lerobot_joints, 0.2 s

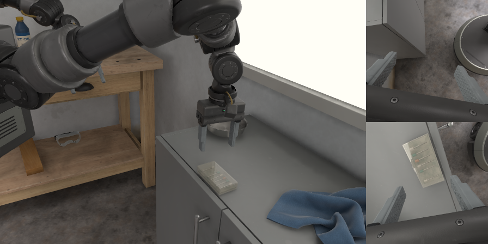R joints 14 119 -32 116 -62 19 73, 280 -613 109, 0 1 -100, -59 81 0, 75. L joints 112 2 -110 91 -33 36 -136, 446 -125 152, -30 -49 -82, -49 81 -31, 97. Torso joints 625. Camera -390 -706 503, 86 24 -45, 29 -96 3
{"right_j1.pos": 13.8, "right_j2.pos": 119.3, "right_j3.pos": -32.2, "right_j4.pos": 116.3, "right_j5.pos": -62.4, "right_j6.pos": 18.7, "right_j7.pos": 72.9, "right_grip.pos": 68, "left_j1.pos": 112.2, "left_j2.pos": 1.5, "left_j3.pos": -110.5, "left_j4.pos": 91.1, "left_j5.pos": -32.6, "left_j6.pos": 35.9, "left_j7.pos": -135.6, "left_grip.pos": 88, "t1.pos": 624.9}

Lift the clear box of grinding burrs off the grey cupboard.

{"right_j1.pos": 16.9, "right_j2.pos": 119.5, "right_j3.pos": -40.7, "right_j4.pos": 114.3, "right_j5.pos": -59.5, "right_j6.pos": 17.3, "right_j7.pos": 60.6, "right_grip.pos": 68, "left_j1.pos": 105.9, "left_j2.pos": 3.7, "left_j3.pos": -107.1, "left_j4.pos": 91.4, "left_j5.pos": -29.2, "left_j6.pos": 31.6, "left_j7.pos": -130.5, "left_grip.pos": 88, "t1.pos": 624.9}
